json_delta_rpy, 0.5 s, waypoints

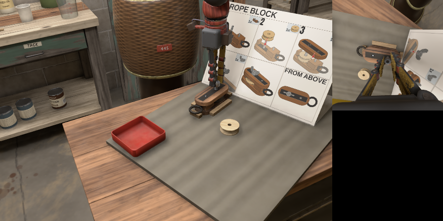R 492 122 101, 1 0 -100, -76 65 0, 21. Camera 1369 -145 621, -81 9 -57, 16 99 -7

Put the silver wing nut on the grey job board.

{"arm": {"position": {"x": 22.7, "y": 17.2, "z": 7.1}, "rotation": {"roll": 0.0, "pitch": -0.1, "yaw": -5.6}, "grip": 0.00}}
